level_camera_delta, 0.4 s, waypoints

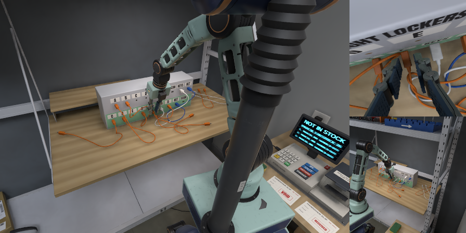R -88 521 832, -19 94 30, 85 1 52, 25. Camera 583, 2 56 83, 100 -4 0

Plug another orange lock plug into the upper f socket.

R503496498500500500505
